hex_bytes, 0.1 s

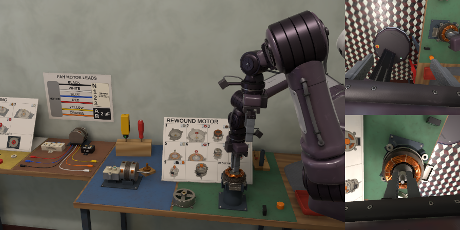R 255 641 1129, 0 100 0, 21 0 -98, 14. L 236 380 901, 0 100 0, 19 0 98, 110. Base. Camera 1606, 0 35 94, 100 0 0

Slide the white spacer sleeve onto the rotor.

80C80A80F800800800E7C800800800800800800000800800800
